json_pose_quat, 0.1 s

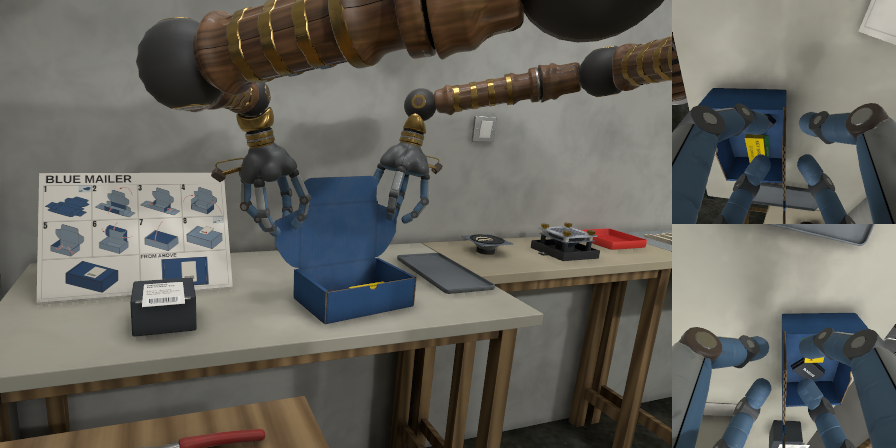R 792 -106 188, -4 25 -97, -70 68 20, 49, tips 0 -35 179, 35 0 179, 0 34 179, -34 0 179. L 792 206 188, -4 -24 -97, 70 69 -20, 50, tips 0 35 179, 35 0 179, 0 -34 179, -35 0 179. Base. Camera -192 643 457, 84 -49 -24, -50 -87 5
{"right": {"position": [0.792, -0.106, 0.188], "rotation": [0.029, -0.379, 0.917, 0.122], "gripper": 0.049, "thumb": [0.000, -0.035, 0.179], "index": [0.035, 0.000, 0.179], "middle": [0.000, 0.034, 0.179], "ring": [-0.034, 0.000, 0.179]}, "left": {"position": [0.792, 0.206, 0.188], "rotation": [0.028, 0.377, 0.918, -0.121], "gripper": 0.050, "thumb": [0.000, 0.035, 0.179], "index": [0.035, 0.000, 0.179], "middle": [0.000, -0.034, 0.179], "ring": [-0.035, 0.000, 0.179]}, "base": [0.000, 0.000, 0.000]}

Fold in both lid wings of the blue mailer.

{"right": {"position": [0.791, -0.107, 0.189], "middle": [0.000, 0.035, 0.179]}, "left": {"position": [0.792, 0.206, 0.189], "thumb": [0.000, 0.035, 0.180], "ring": [-0.034, 0.000, 0.179]}}
